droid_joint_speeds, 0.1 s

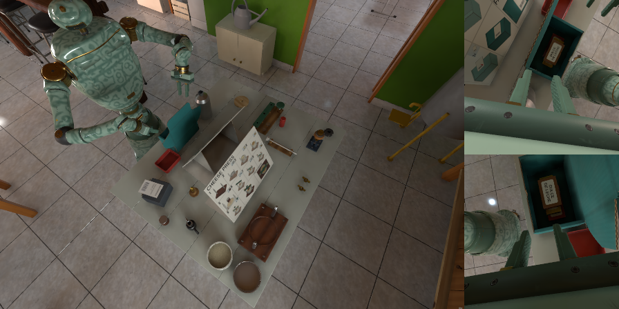R joints 65 41 -62 97 116 -89 -17, 486 -115 191, -1 54 -84, 100 2 0, 36. L joints 80 28 -55 86 122 -117 16, 547 112 310, 10 -36 -93, -97 -25 0, 32. Torso joints 369. Base. Camera 1301 -422 1156, -32 38 -87, 81 58 -4

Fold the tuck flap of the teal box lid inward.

[0.26, -0.13, 0.14, -0.90, 0.52, -0.38, -0.54, 0.67, 0.35, -0.63, -0.06, -1.08, 0.18, -0.35, -0.68, 0.71, 0.000, 0.000, 0.000, 0.00]
